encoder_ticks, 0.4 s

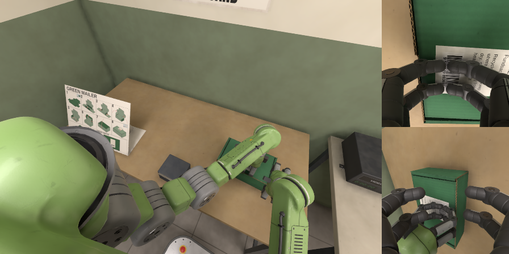R joints -18 -33 52 99 23 -105 -131, 487 -111 166, 53 -1 -84, -85 0 -53, 50, tips 18 -33 132, 18 33 132, -18 33 132, -18 -33 132. L joints -24 19 30 51 43 -124 -112, 547 -11 79, 0 1 -100, 100 1 0, 1, tips 19 10 130, 18 -7 130, -18 -9 130, -18 9 130. Torso joints 752. Base. Camera 99 38 814, 55 33 -77, 51 -86 0
1839,1675,2639,3169,2307,853,563,50,18,-33,132,18,33,132,-18,33,132,-18,-33,132,1772,2261,2388,2629,2538,635,774,1,19,10,130,18,-7,130,-18,-9,130,-18,9,130,752,0,0,2048

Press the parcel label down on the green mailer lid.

1839,1675,2639,3169,2307,853,563,50,18,-32,132,18,33,132,-18,33,132,-18,-33,132,1772,2258,2400,2629,2547,621,783,0,19,4,127,18,1,125,-18,-1,124,-18,2,125,752,0,0,2048
